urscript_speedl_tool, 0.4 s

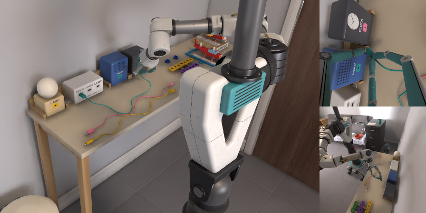R -32 750 1312, -25 76 60, 30 65 -70, 15, tips 0 -29 200, 6 2 199, -6 2 199. Base. Camera 831, 5 58 81, 100 -8 0

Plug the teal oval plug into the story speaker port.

speedl(in_tool([-0.061, 0.051, -0.006, 0.20, -0.44, -0.47]), a=5)
rq_move(236)
set_thumb([0.000, 0.000, 0.000])
set_index([0.000, 0.000, 0.000])
set_middle([0.000, 0.000, 0.000])
set_base([0.000, 0.000, 0.000])
